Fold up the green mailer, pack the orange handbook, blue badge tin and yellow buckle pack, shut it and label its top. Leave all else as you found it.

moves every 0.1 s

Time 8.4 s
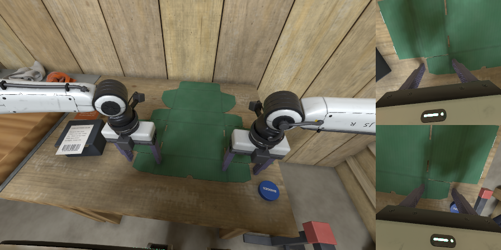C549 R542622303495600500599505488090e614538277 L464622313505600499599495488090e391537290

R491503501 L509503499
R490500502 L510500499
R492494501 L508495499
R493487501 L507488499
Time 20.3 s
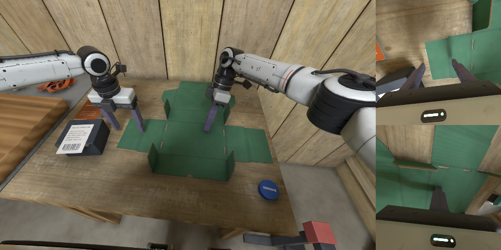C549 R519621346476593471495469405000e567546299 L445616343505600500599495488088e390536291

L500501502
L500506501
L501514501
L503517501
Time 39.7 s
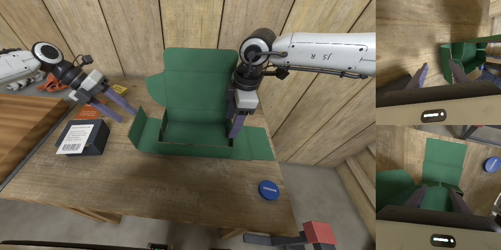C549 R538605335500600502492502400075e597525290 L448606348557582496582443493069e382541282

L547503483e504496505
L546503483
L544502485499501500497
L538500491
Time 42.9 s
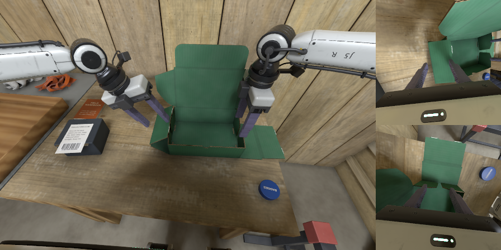C549 R546603335499600501493501400075e603525286 L474602339541591509591460494070e388531288

R503519498 L497506500493502492500
R503521498 L498508501492503489500
R503523497 L499509502492504488500
L500506503495503492500e499508500
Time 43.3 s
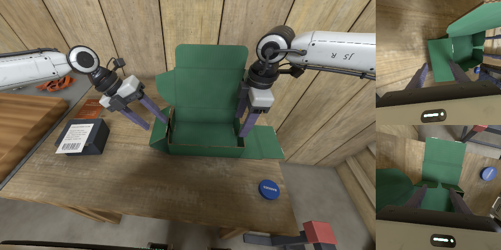C549 R546603336499600502493502400074e603526286 L473604339555584497583445495070e386537287

R503523497
hold
hold
hold
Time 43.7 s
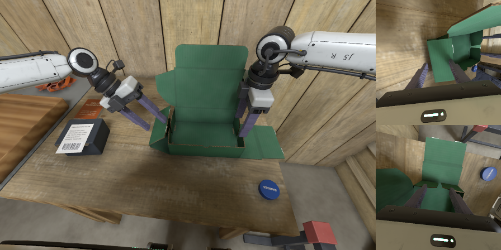C549 R546603336499600502493502400074e603526286 L473605339557582495582443495070e386537287

hold
L500503502
hold
hold
L501504502500500500494
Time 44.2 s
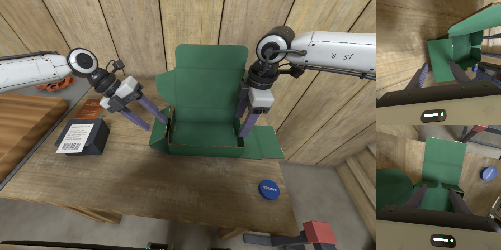C549 R546603336499600502493502400074e603526286 L473605339557582495582443495070e386538287

L502507501500499494500
L503509501499499489489
L507508501499500491500
L512504501
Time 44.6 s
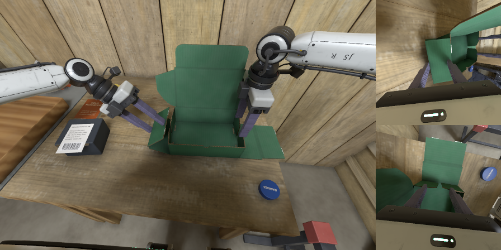C549 R547603336500600502493502400074e603526286 L474607339565575496575434496059e384542284

R503523497497500500500 L517500501
R503523497 L513496501500500502497
R503523497 L512494502500500504500
L513494501500500507500
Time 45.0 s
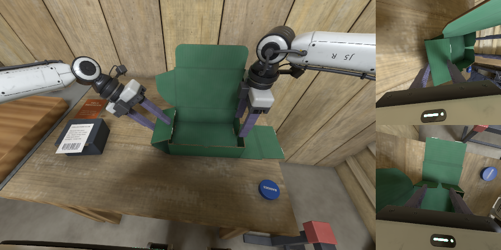C549 R546603336499600502493502400074e603526286 L480605338564577496577436495056e387541287

L516496501500500509500
L518497501501499510500
L518501501502498509500
L517505501505497508497e514485510
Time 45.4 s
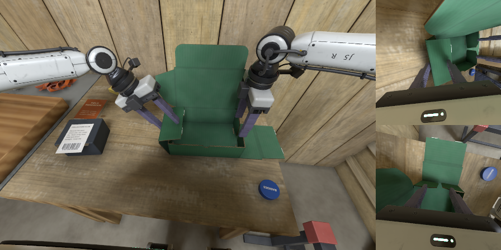C549 R546603336499600502493502400074e603526286 L486603338553585499585447495056e393535293

L513509501507496507500e511485507
L509509501509495507492
L504510500510496510500
L502509500510496513489
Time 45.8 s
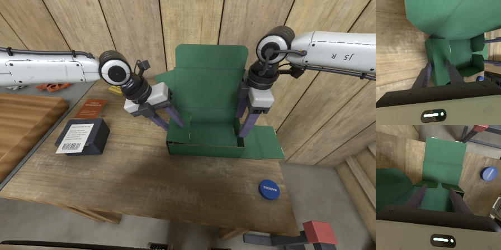C549 R546603336499600502493502400074e603526286 L490606337542590514591459494048e397528295

L501509500510496515500
L500511500510497515496
L498513501511497515500
L498514501511498514495
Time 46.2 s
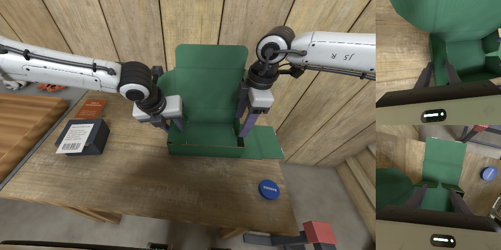C549 R546603336499600502493502400074e603526286 L490610337520593532598481494041e408521300

L499515501512498513500
L499517501512499512500
L498517500512499509500e527503509
L498517499510499505485
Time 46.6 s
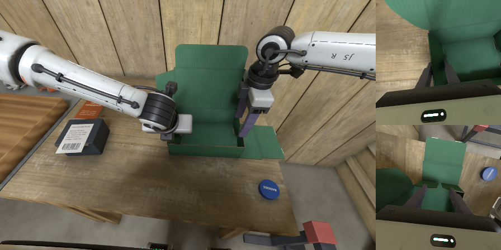C549 R546603336499600502493502400074e603526286 L490615336505587550600498494037e420521304

L497515499505499502500
L500514499500501500490
L496512499499500501490
L495509499498500500491
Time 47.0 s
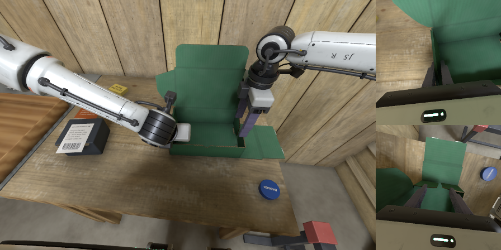C549 R546603336499600502493502400073e603526287 L487617337503583556600501494015e421523305

L495508499497500500492
L498507499498499501495
L498507499498499501495
hold
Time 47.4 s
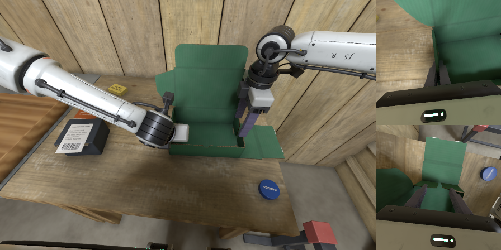C549 R546603336499600502494502400073e603526286 L486617336503583556600500494008e420523305

hold
R501504496497499500500
R497488496497496500491
R488481496499490503500
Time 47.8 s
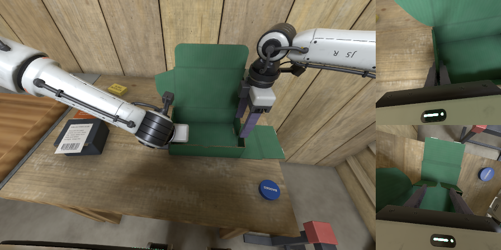C549 R545601334499600500496500400076e603525285 L486617336503583556600500494008e419522304

R481481496501485505478
R478489495502483505500
R475492497502482505490
R475494499502482505500e492498505
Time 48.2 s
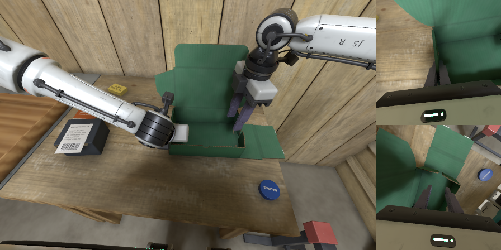C549 R538595332493600502517503401045e602524286 L486617336503583556600500494008e419522304

R475495501503482505490
R476497503503482505500
R476500504504482505490
R475500505504483505500
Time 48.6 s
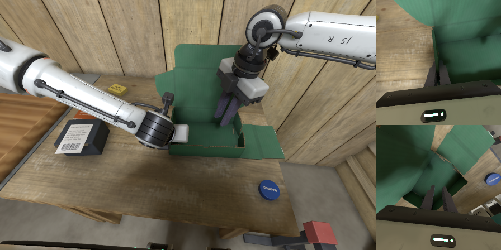C549 R526593333484599503546510412024e598524288 L486617336503583556600500494008e420523304

R475501505504483505490
R475501506505483505500 L499507500498500500500
R475501506505483505493
R475501507504482505500
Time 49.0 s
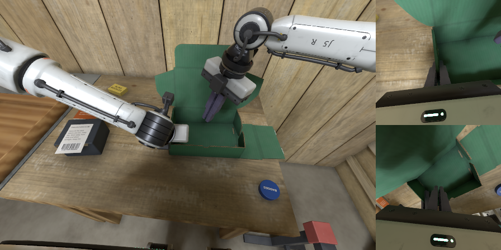C549 R515593335476597505566520428004e594527291 L486617336503583556600500494008e420523304

R475501507504482505495
R475502507505483505500
R475502508507484505500
R475503508507484505500
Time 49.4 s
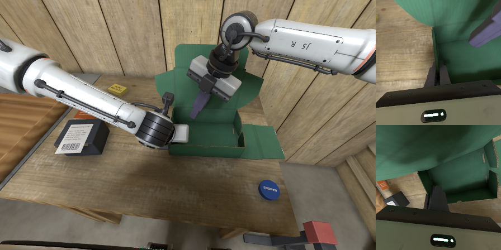C549 R504593338468595505581530449000e588531294 L486617336503583556600500494008e420523304

R475503509508483505500
R476503510508483505500
R476503509508484504500
R477504509508484504500
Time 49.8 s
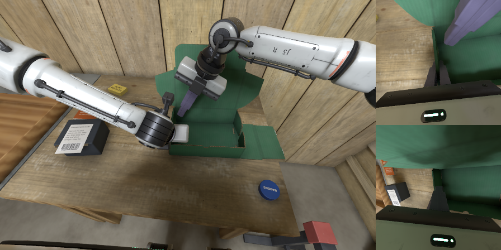C549 R493595342460592506588540475000e582535296 L486617336503583556600500494008e420523304

R478506508507484504500
R484513506505489503500
R490519504503494502500
R496514503
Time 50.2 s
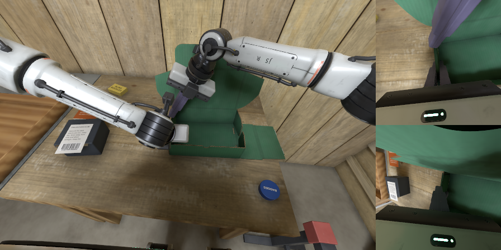C549 R486598344455589506589545493000e578540298 L486617336503583556600500494008e420523304

hold
hold
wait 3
R499501501 L498506499
hold
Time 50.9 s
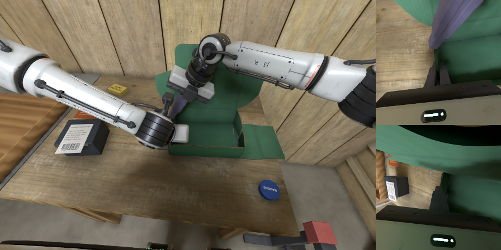C549 R486601345455589506589545494000e577540298 L486617336503583556600500494008e420523304

hold
R500506501e500500500
R500512501e500501500
R501517501e501506499
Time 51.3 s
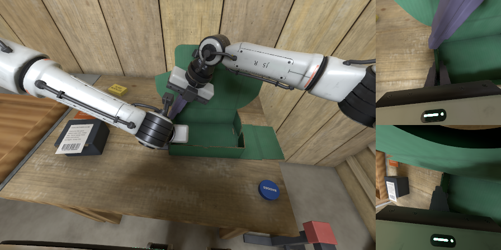C549 R485601345454589506588546494000e577540298 L486617336503583556600500494008e419523304

R501522501500499499500
R501525501
R502528501500500498500
hold
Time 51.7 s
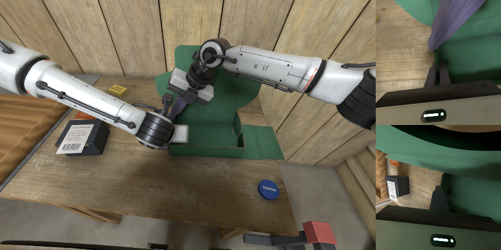C549 R485602346452588506588548495000e578542298 L486618337503583556600500494008e419523305

hold
hold
L499510499498500500507
L499513500
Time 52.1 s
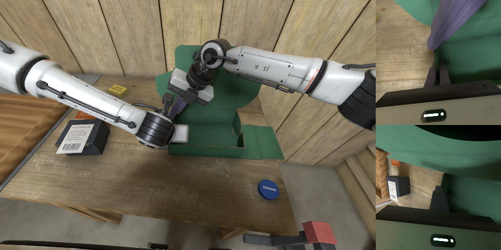C549 R485602346452587507587549496000e578542298 L486618337503583556600500494008e419524305

L498516500
L498520499
L498523499
L498522500497499500507
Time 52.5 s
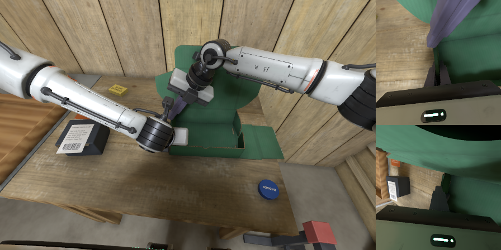C549 R485602346452587508587549496000e578542299 L486620337504582557600500493009e420526306

L498519500
hold
hold
hold
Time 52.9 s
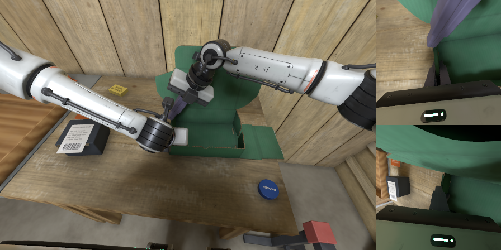C549 R485602346452587508587549496000e578542299 L486620337504582557600500494009e420526306

hold
R504528501
R504529501
hold
L498518500496500501500
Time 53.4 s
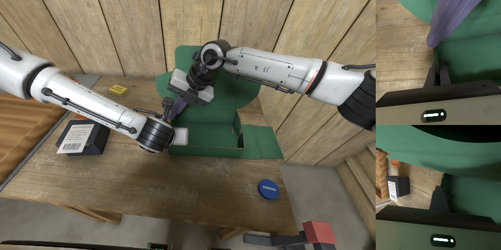C549 R485602346452587508587549496000e578542299 L486620337504582557600500494009e420526306

hold
hold
hold
L499512500496500501509
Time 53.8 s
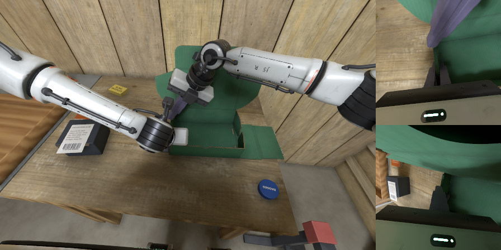C549 R485602346452587508587549496000e578542299 L486620337504582557600500494009e420526306

L499506500e502496500
L499502500
L499498500
L499496500
